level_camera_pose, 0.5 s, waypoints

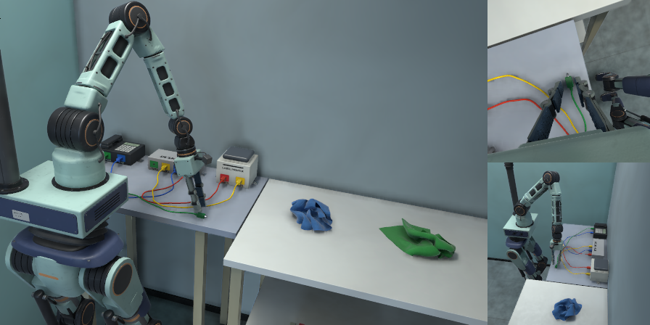R -103 731 1302, 25 96 -8, -30 0 -95, 30. Base. Camera 783, 3 40 92, 100 -7 0
R474683576525596492470500405030 B500500500

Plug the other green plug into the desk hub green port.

R474689575525596492470500405030
